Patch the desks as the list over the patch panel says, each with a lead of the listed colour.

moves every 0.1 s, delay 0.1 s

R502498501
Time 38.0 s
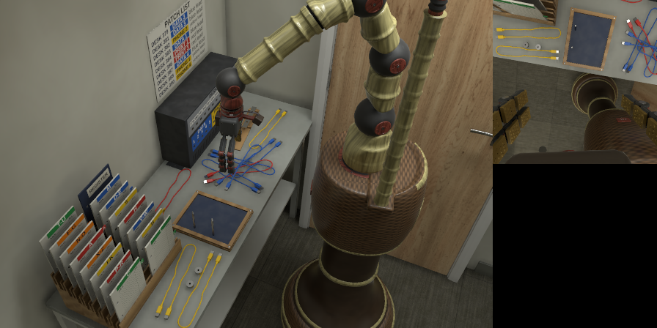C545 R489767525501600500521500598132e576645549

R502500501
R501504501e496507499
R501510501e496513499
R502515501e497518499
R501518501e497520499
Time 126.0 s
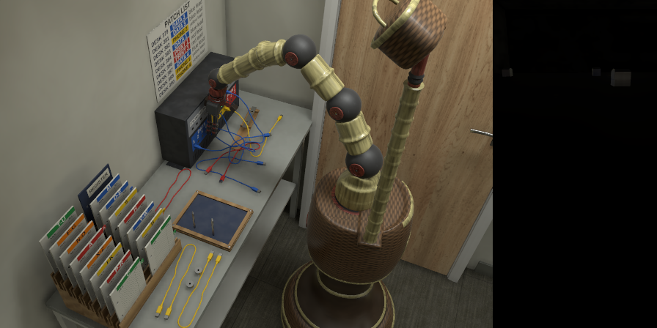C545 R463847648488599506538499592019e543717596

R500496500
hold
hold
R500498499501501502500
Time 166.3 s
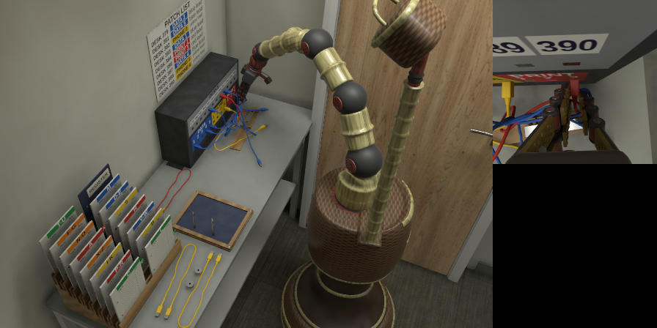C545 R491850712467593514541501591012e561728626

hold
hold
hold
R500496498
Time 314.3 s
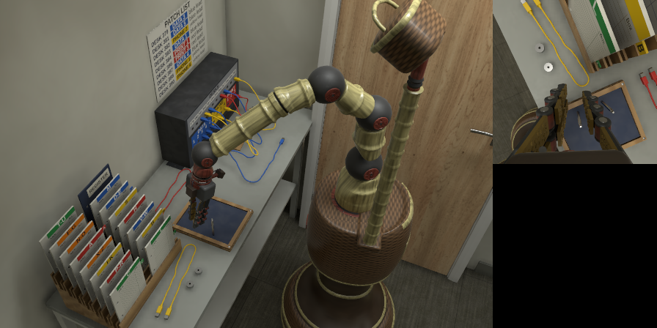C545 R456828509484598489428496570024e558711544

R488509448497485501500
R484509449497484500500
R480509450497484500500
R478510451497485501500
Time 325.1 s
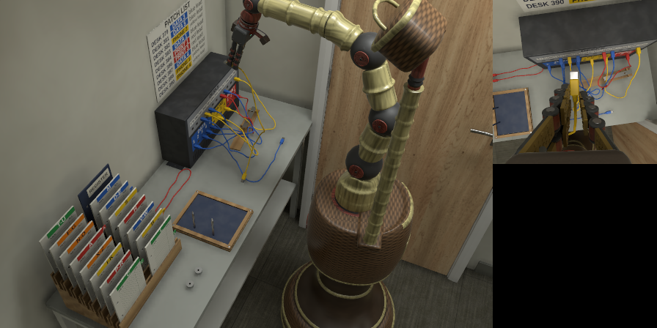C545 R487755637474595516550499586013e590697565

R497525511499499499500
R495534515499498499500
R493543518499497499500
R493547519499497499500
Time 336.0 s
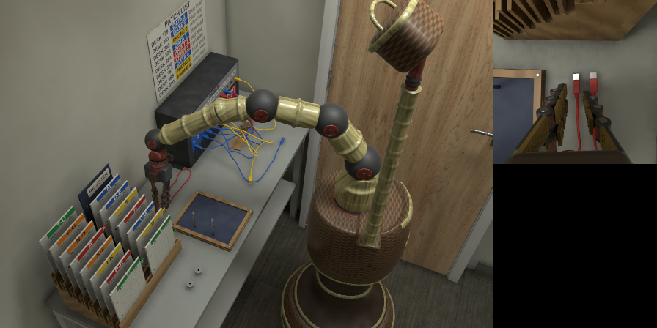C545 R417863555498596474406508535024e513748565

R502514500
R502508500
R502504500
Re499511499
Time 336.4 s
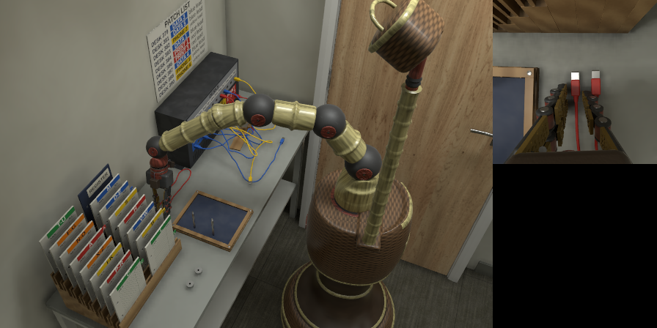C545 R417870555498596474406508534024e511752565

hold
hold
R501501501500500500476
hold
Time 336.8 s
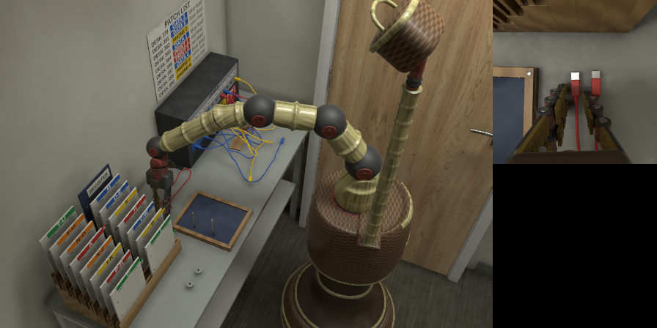C545 R417870555498596474406508534024e511753565

hold
hold
hold
hold
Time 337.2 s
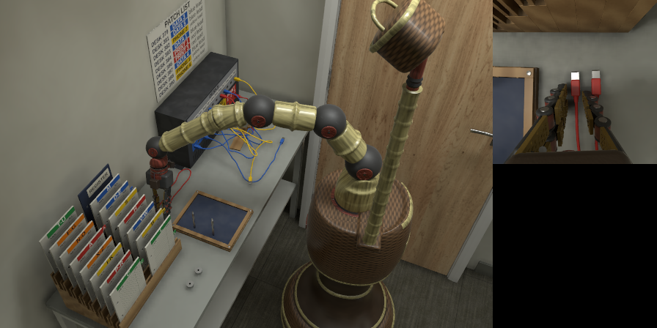C545 R417870555499596474407508535022e511753565

hold
hold
hold
hold
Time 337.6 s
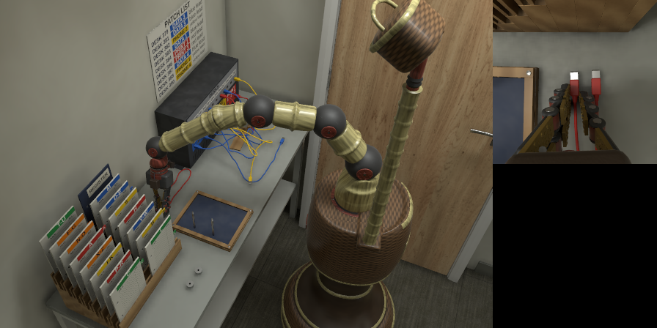C545 R417870555499596474407508535013e511753565

hold
hold
R502493500
R502485501
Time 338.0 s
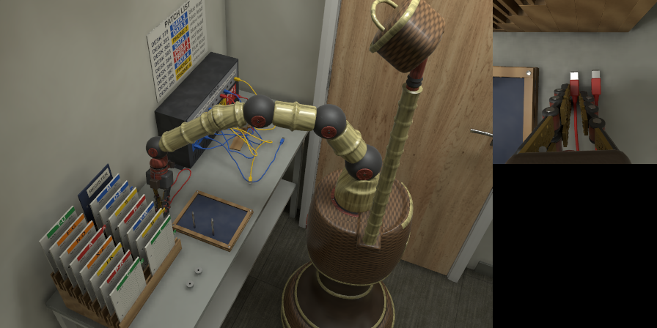C545 R417870555499596474406508535013e511753565

R506471503500502501500
R511460506500505501500
R517453511500510500500
R523453516500513500500
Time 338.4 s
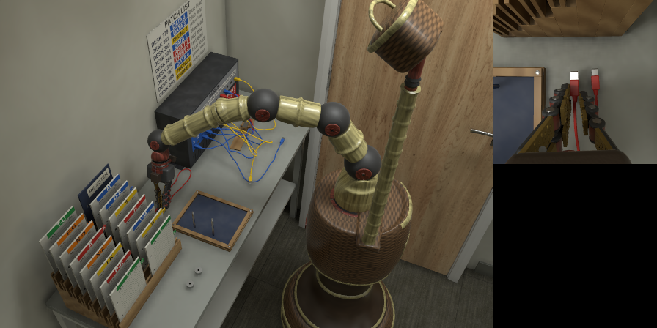C545 R419860556496596474408506538013e517745565

R527454519500515500500
R529455520500517500500
R529457520500518499500
R530459522501517499500
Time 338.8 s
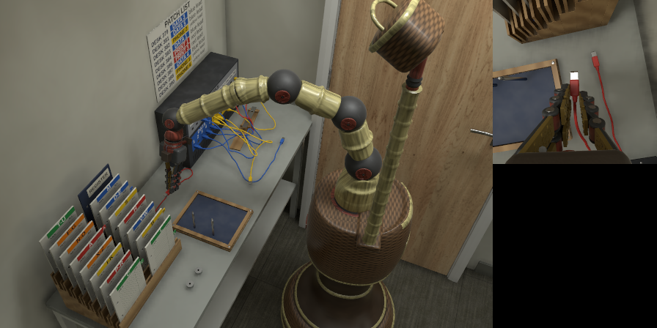C545 R430841563489596476419505558013e532728567

R531463526501516499500
R533467530500516500500
R535471533500515500500
R536474535501514499500
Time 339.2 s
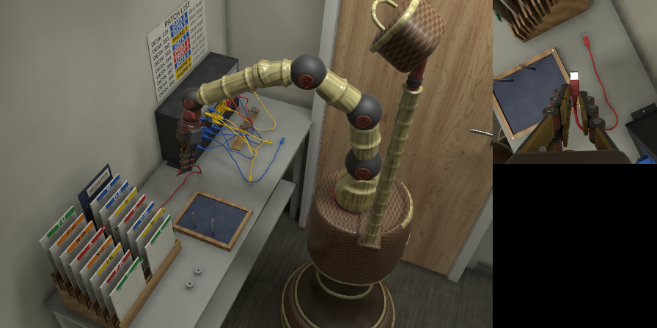C545 R443825574483596480436505577013e550715568

R536476536501514499500
R536476536501514499500
R537476536501515499500
R536476536501515499500
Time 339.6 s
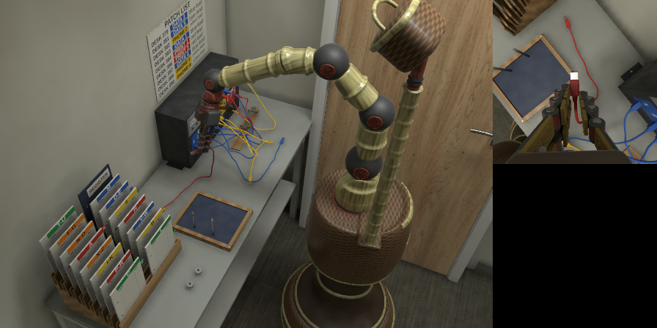C545 R458814589479596484454504588013e566708569

R535477537501514499500
R534479539501514499500
R531484542501514499500
R528490545501515499500
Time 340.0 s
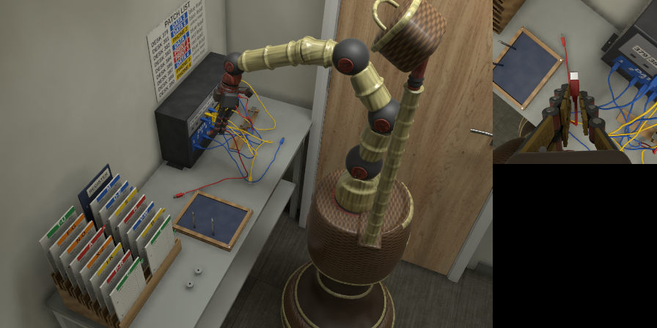C545 R473805605476597490474504596013e579703568

R525495548501515499500
R523497550501514499500
R522498551501514500500
R522499551502515500500
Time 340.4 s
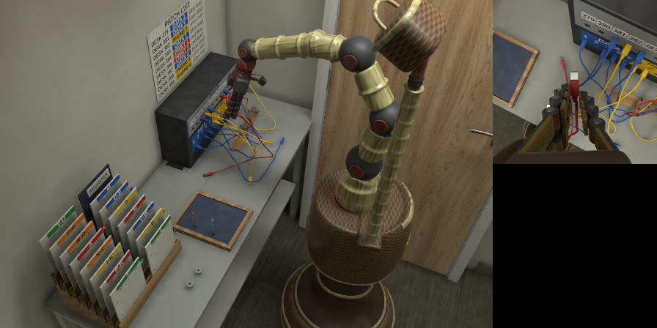C545 R484802625475597495495503600013e583702570

R523499551502515499500
R522499551502514499500
R521499551501514499500
R518500550501514499500
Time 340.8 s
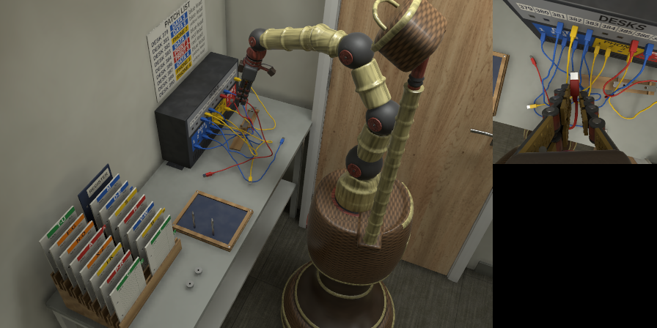C545 R494802647475597502517502599013e583703576

R511503550502512500500
R504506550502510500500
R495510551501508499500
R489513550501506499500
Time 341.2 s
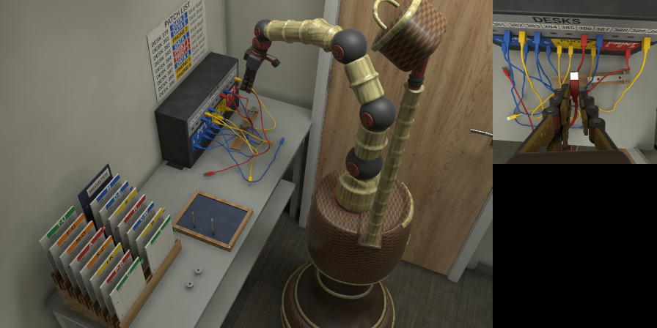C545 R498804669476597507534502594013e578706586

R487519544501504500500
R489524536502503501500
R492533524502503501500
R496541513
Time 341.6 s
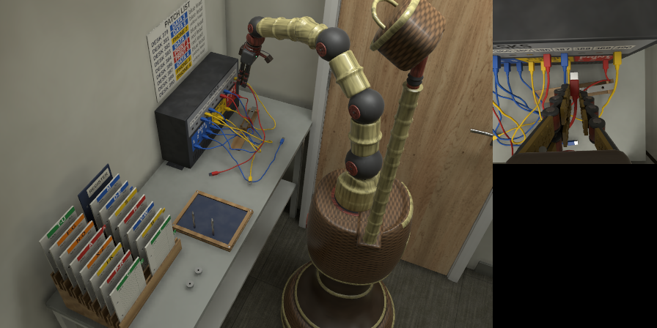C545 R493813689478597508541501591013e569714601

R498549505
R498552501
R496550501
R495543501
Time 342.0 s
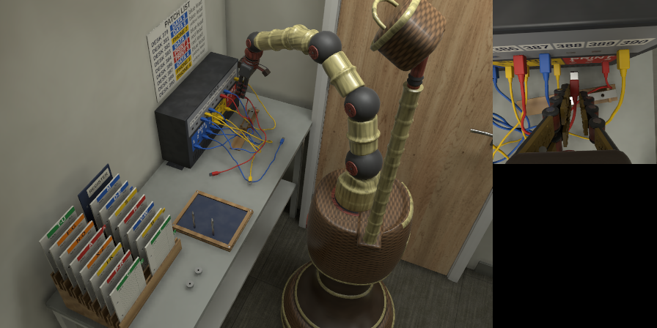C545 R492833693477597510542501591013e564722609

R495530502
R496517501
R498505500
R500500498
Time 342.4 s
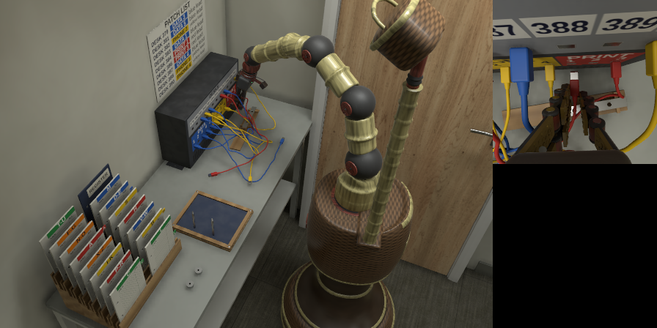C545 R489848694477597510542501591013e560728613

Re498509501
hold
hold
hold
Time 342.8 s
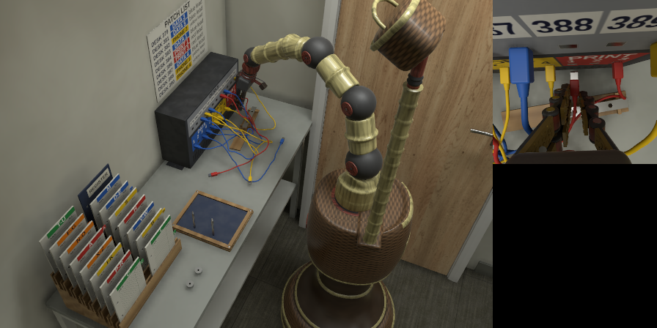C545 R489848694477597510542501591013e560729613

hold
R501498498
R501497497
hold
hold
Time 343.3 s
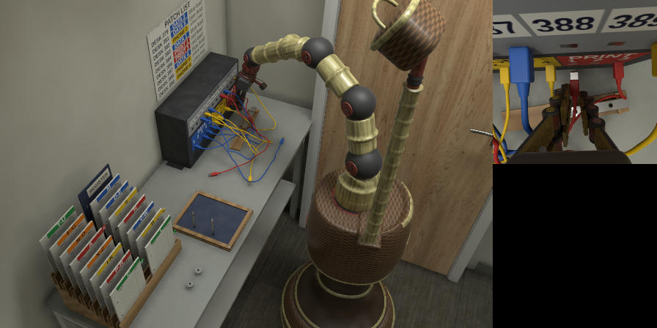C545 R489848693477597510542501591013e560729613

hold
hold
R497498500501501501500
R494498502501502501500
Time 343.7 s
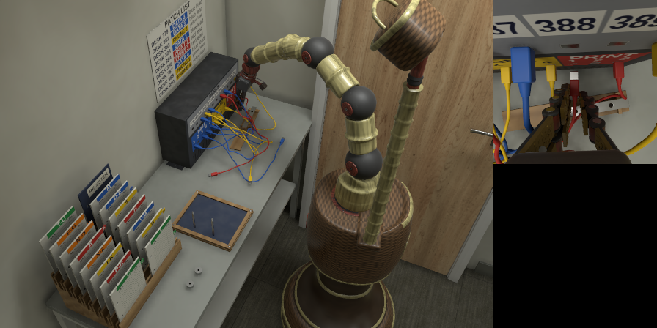C545 R489848693477597510543501591013e560729613

R494498502
R496498501
R496498501
R496497501
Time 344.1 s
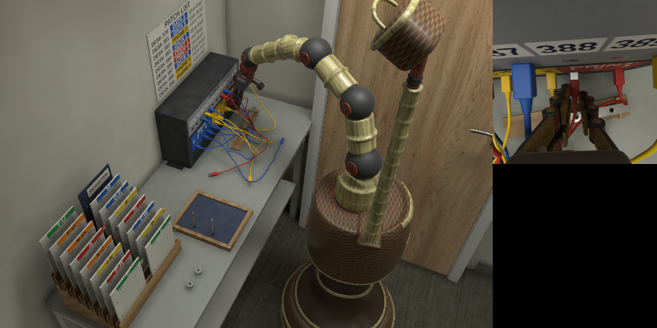C545 R486848694477597511544500590013e559730613

R495497503
R493498504501500501500
R491498505
R488497506
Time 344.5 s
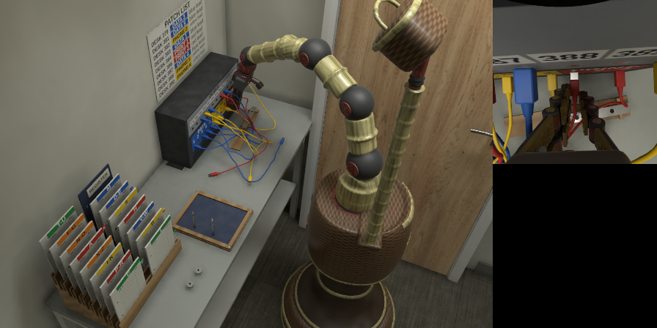C545 R486848694478597510543501590012e558731615

R486497507
R490497505
R492497504
hold
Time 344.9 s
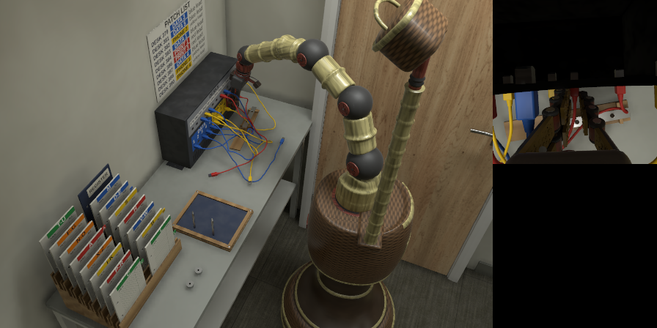C545 R483848696478597510543501590012e556732616

R495497503
R498498502
R499498501
R499498500
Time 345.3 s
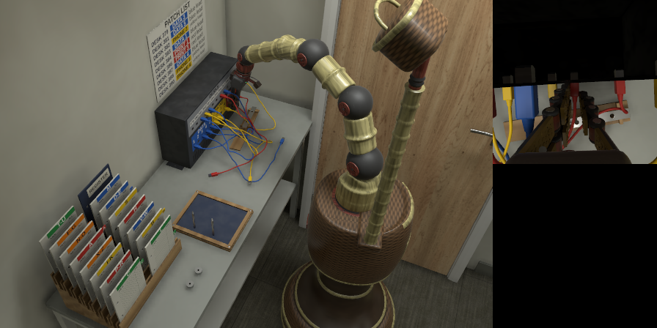C545 R483848696478597510543501590012e556732616

R499498500
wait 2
R499498500501501501510
R499498500501501501506
hold
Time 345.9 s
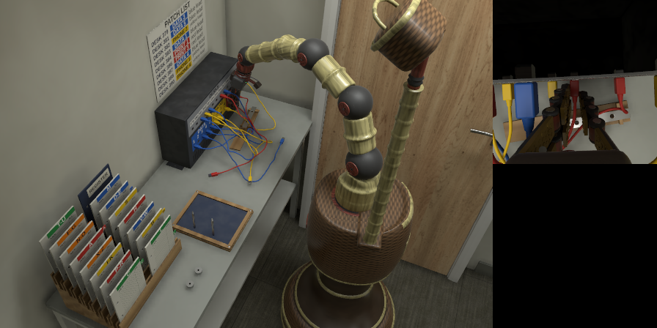C545 R483848696477597510543500590012e557732615

hold
hold
hold
R503498497
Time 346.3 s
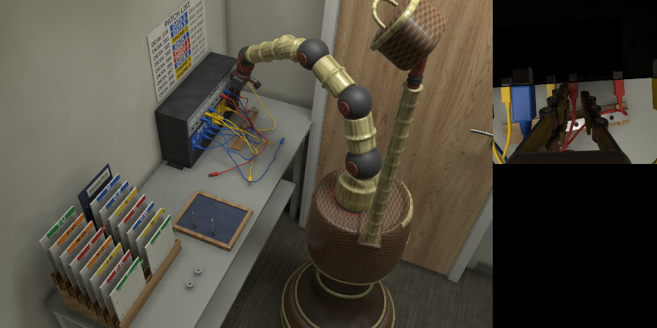C545 R483848696477597511544501590018e557732615

R505498496
R509499495500499500500
R512499493500499499500
R513501493500499499500
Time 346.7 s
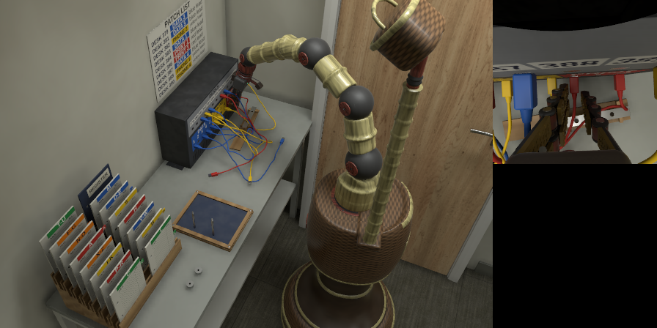C545 R485849695477597511543500590019e558731614

R510500495500499499500
R506499497
R503499498
hold
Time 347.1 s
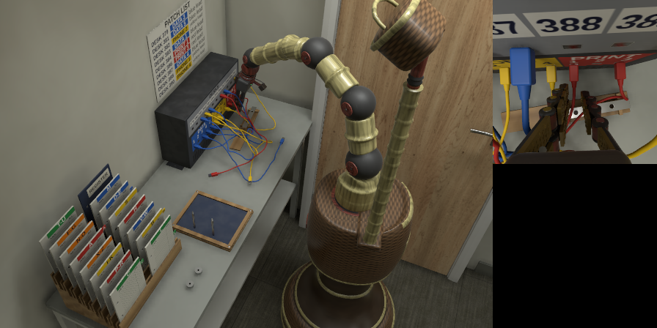C545 R489849693478597510542500591019e560729613

hold
hold
R501497499500500500481
hold
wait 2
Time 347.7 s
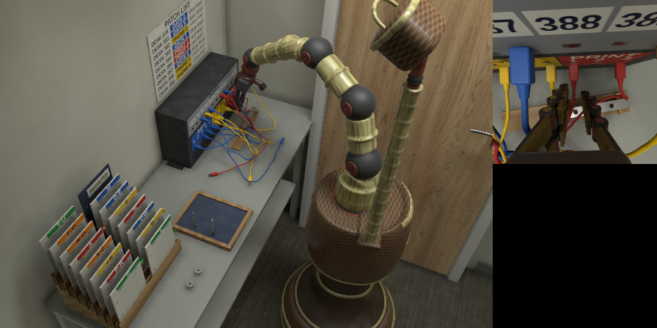C545 R489849693478597510542500591019e560729613

hold
hold
hold
hold
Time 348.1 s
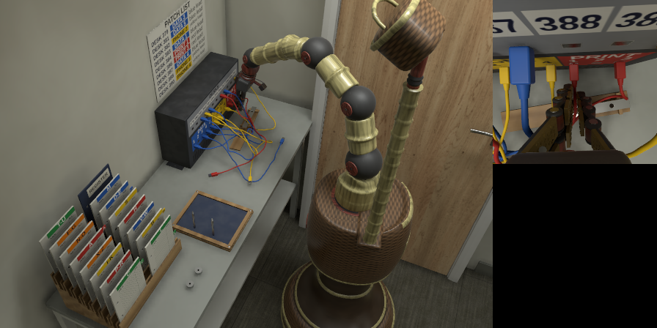C545 R489849693478597510542500591004e560729613

hold
hold
hold
hold
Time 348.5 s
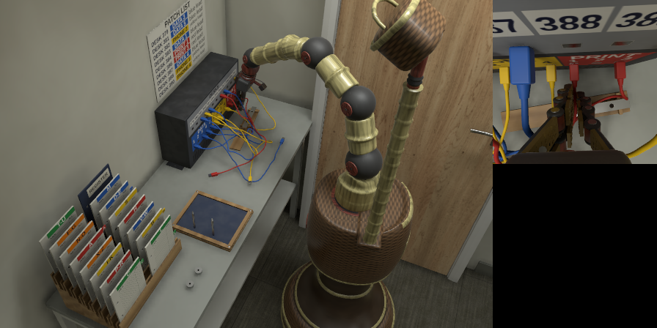C545 R489849693478597510542500591004e560729613

hold
hold
R499498500
R497498501
R495498501
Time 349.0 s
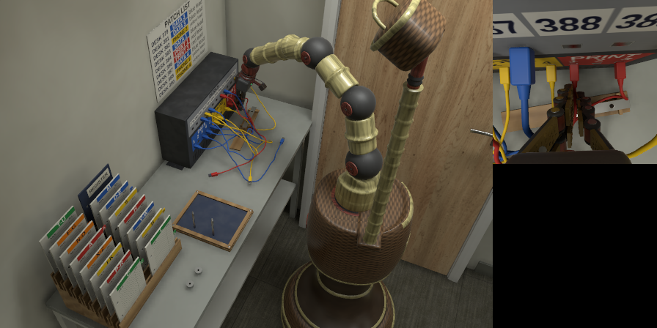C545 R489849693478597510542500591004e560729613

R494497502
R492496503
R491495504
Re497508502
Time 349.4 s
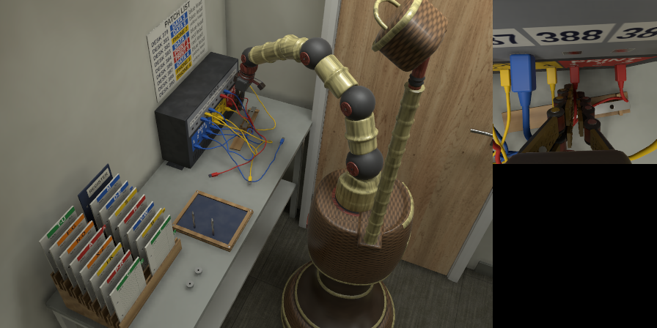C545 R488849693479597509542501591004e558730614

R492496504
hold
R492497503
hold
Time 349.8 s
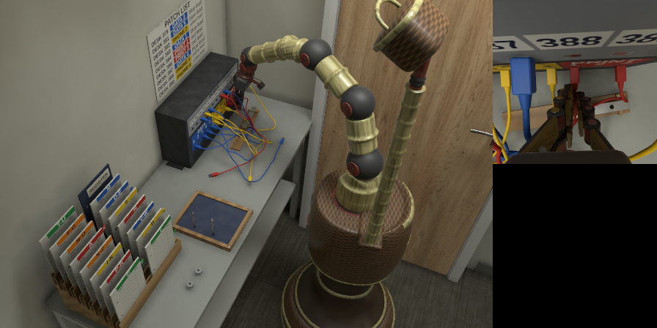C545 R488849694480598509542501591004e558731615

R493497504
R496498502
R498498501
R499499500
R500499500
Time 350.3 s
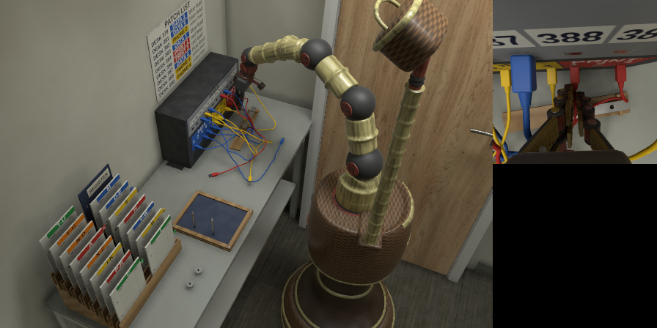C545 R488849693479597509542500591004e558731614

hold
hold
hold
R499499500501500501520
hold
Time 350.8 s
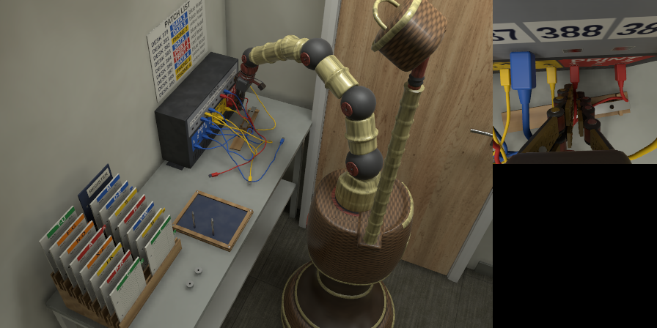C545 R488849693478597510542500591004e559730614

hold
hold
hold
R499499499500500500500
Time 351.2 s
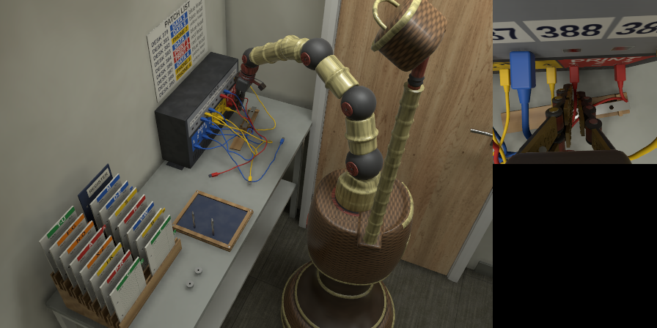C545 R488849694478597510542500591008e559730613

hold
R500498498
hold
R503498498
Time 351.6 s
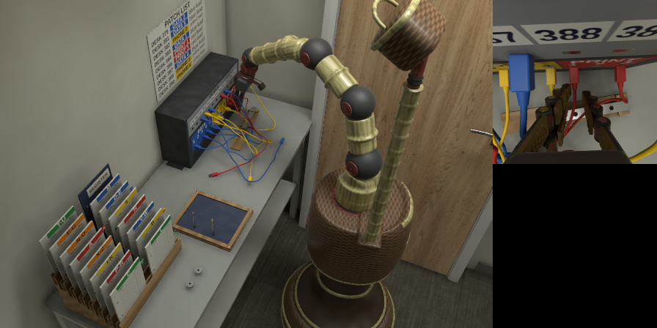C545 R488849694478597510542500591023e559730613

R504498497
R504498497
hold
hold
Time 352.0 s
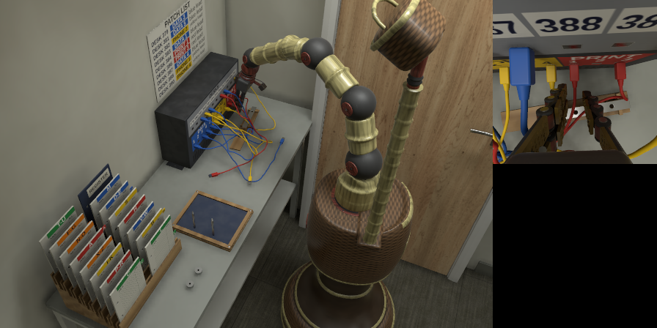C545 R489849693478597510542500591024e560730613

hold
R504492497
R508485495
R515475492
R520467489
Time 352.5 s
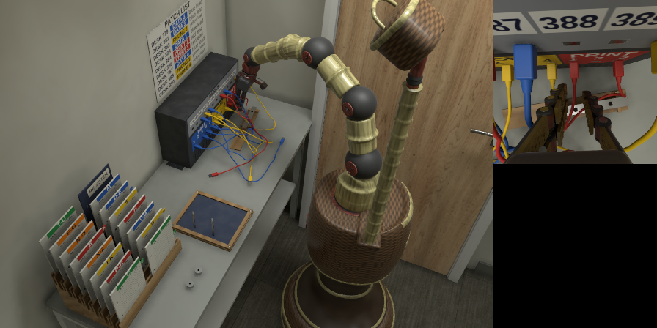C545 R490847693478597510542500591024e561728611

R519457490
R514451492
R508448494
R503449494
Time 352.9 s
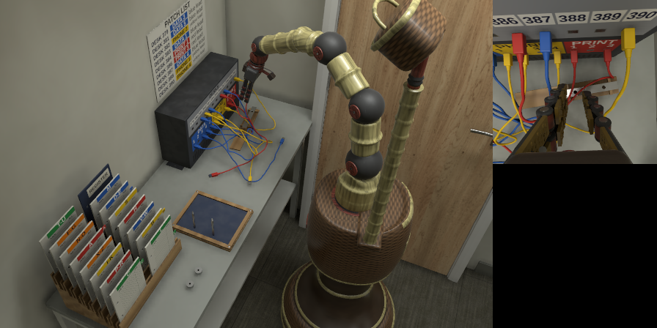C545 R498830689477597511542500591024e569718603

R498457487499496499500
R493467477500493499500
R487481465500490500500
R483491455499486500500
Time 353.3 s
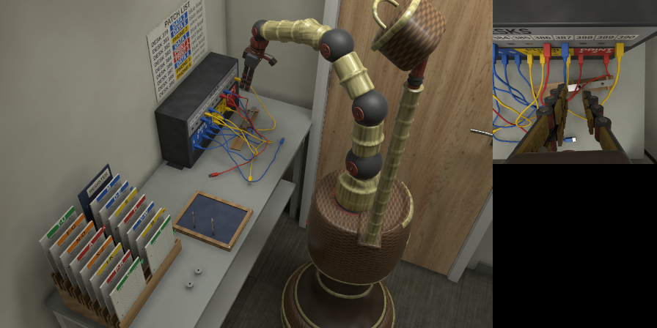C545 R497812683478597509537500593024e573712596

R482497450499485499500
R481499449500485499500
R481500449500484499500
R481500449499484499500
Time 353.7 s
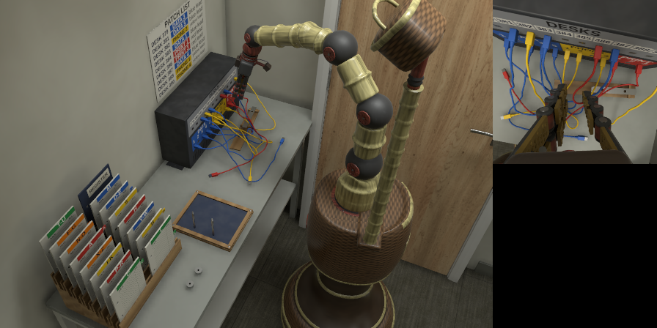C545 R490810666477597505519500598024e573708587

R481500449499484499500
R481500448499484500500
R481500448500484500500
R481500449500484500500
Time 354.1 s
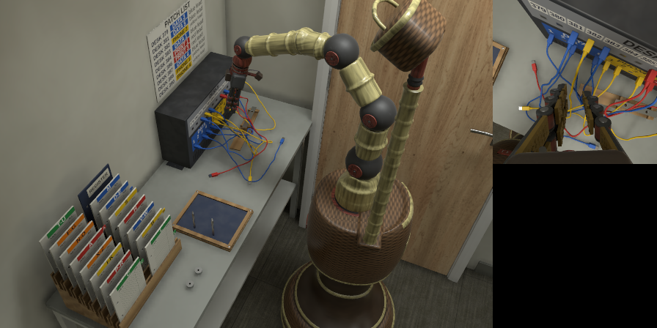C545 R480811640478598499492499600024e573707580

R482504452499485499500
R484510457499487499500
R487523467499490500500
R491534476499492501500
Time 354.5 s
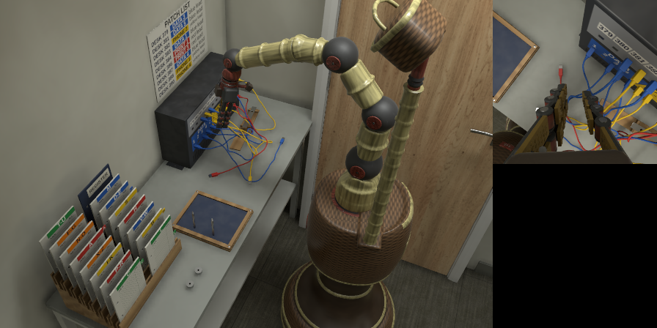C545 R473813622480598495473499596024e571707574

R495544484499495500500
R497549489500497500500
R498548491500497501500
R498542492500497501500
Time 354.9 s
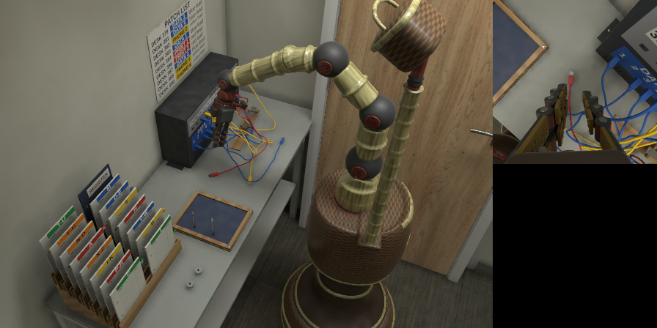C545 R469832611482598493462500593024e564711576

R499530494
R500518496
R501507499
hold
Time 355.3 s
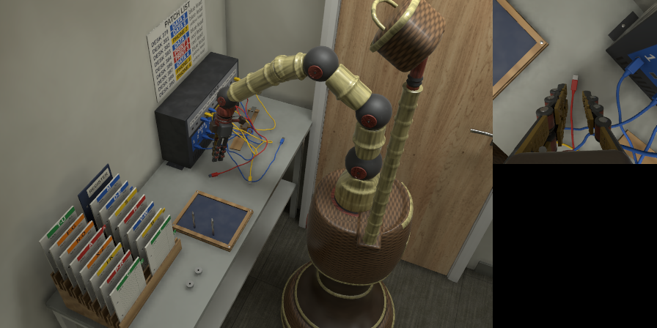C545 R468846609482598492460500591024e558716577

hold
hold
hold
hold
R501499500500499500500
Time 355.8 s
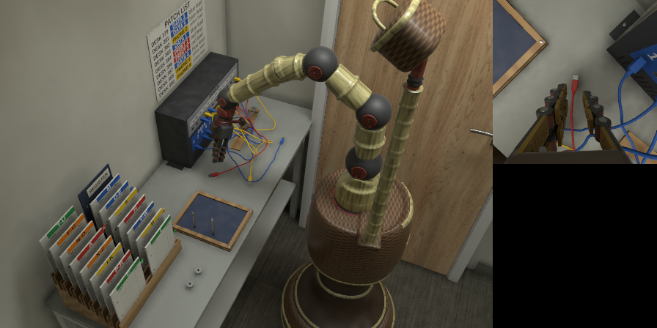C545 R468847609481598492460499592024e558716578

R501499501
hold
hold
hold
R502505499500503500500
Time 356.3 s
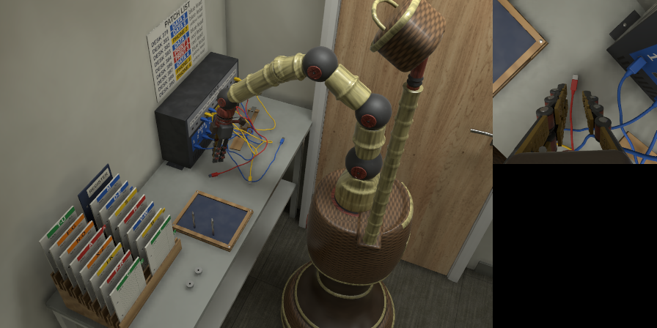C545 R468847609482598492459500591024e558717578

R503513499500507500500
R504524499500510500500
R504532499500511501500
R504534499500509501500
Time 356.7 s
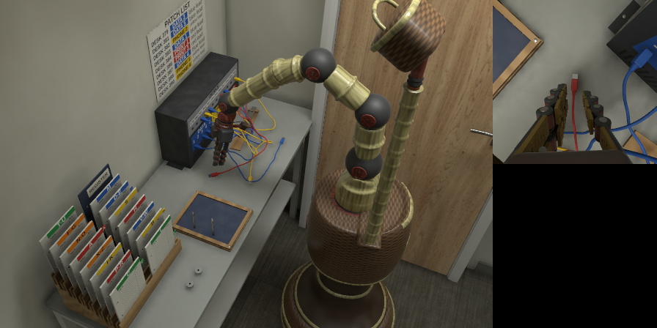C545 R469854609481598494468500595024e556718578

R503530500500505500500
R501522500
R501517500
R501509500
